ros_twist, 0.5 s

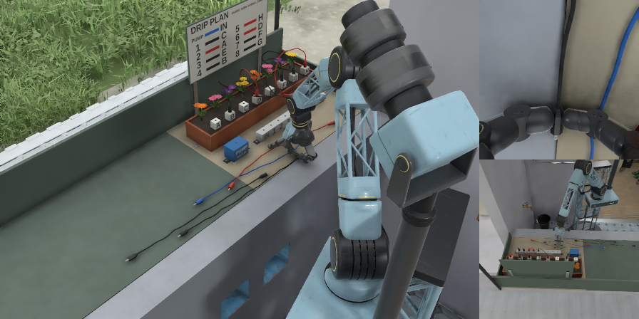R 454 -559 917, 0 -11 -99, 96 -27 2, 7, tips 0 -18 157, 30 119 162, 0 12 159, -30 112 168. Camera -88 957 2276, 36 -67 -65, -88 -47 0

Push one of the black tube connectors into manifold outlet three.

twist: {linear: {x: 0.000, y: -0.001, z: 0.050}, angular: {x: -0.06, y: -0.08, z: -0.05}}
gripper: {position: 0.000}
thumb: {thumb_x: 0.000, thumb_y: 0.004, thumb_z: 0.000}
index: {index_x: 0.000, index_y: -0.008, index_z: 0.005}
middle: {middle_x: 0.000, middle_y: 0.000, middle_z: 0.000}
ring: {ring_x: 0.000, ring_y: -0.007, ring_z: 0.003}
